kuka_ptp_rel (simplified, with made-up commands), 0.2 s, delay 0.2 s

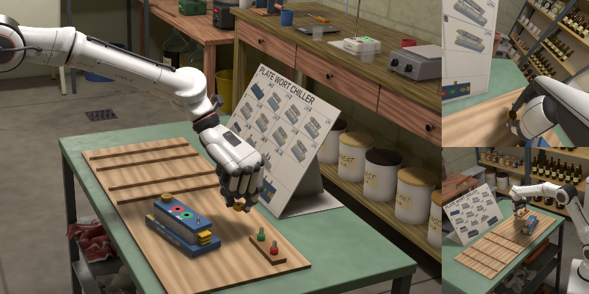R joints 29 32 81 -53 55 55, 647 -425 79, 0 0 -100, 22 -98 0, 9, tips 22 45 176, 22 88 178, 9 63 91, -14 59 80, -31 59 73. Torso joints 459. Base. Camera -363 -1322 806, 66 63 -40, 70 -72 3

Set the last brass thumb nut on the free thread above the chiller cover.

PTP_REL {A1 1.92, A2 -5.63, A3 5.92, A4 0.91, A5 -1.52, A6 -1.30}
GRIP(0.0)
